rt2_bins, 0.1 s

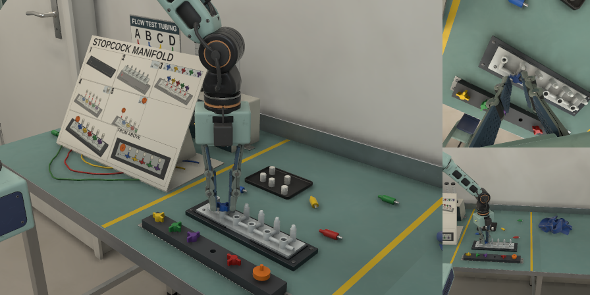R 426 -180 58, 0 0 -100, 69 -72 0, 21. Base. Camera -179 -740 520, 67 62 -40, 68 -73 -1

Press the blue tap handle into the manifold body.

0 128 128 128 128 128 128 195 128 128 128
